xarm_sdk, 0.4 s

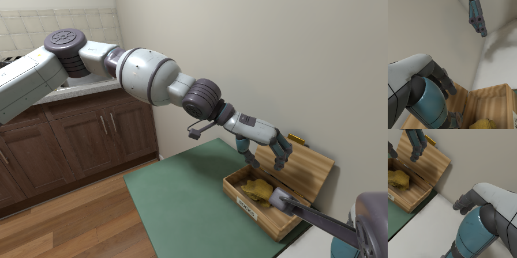R 655 -449 1006, 0 0 -100, 100 0 0, 119, tips 21 -14 152, 30 130 154, 6 130 155. L 812 -226 986, 30 -24 -92, -36 87 -35, 38, tips 21 -28 153, 30 -87 154, 6 -87 154. Camera 395 -413 1352, 55 65 -51, 75 -66 -3
right.set_servo_cartesian([655.2, -448.9, 1006.1, 180.0, -0.1, 90.0])
right.set_gripper_position(850)
right.move_thumb(21.3, -13.6, 151.9)
right.move_index(30.0, 129.6, 153.6)
right.move_middle(5.7, 130.3, 154.5)
left.set_servo_cartesian([811.5, -226.4, 986.2, -159.5, 10.0, -153.9])
left.set_gripper_position(270)
left.move_thumb(21.4, -28.5, 152.8)
left.move_index(29.7, -86.5, 154.3)
left.move_middle(5.7, -86.8, 154.2)

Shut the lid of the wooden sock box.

right.set_servo_cartesian([655.1, -448.1, 1006.0, 180.0, 0.0, 90.0])
left.set_servo_cartesian([820.5, -227.8, 1002.7, -150.0, 8.8, -139.2])
left.set_gripper_position(213)
left.move_thumb(21.4, -32.0, 152.8)
left.move_index(29.7, -82.7, 154.3)
left.move_middle(5.8, -83.4, 154.1)
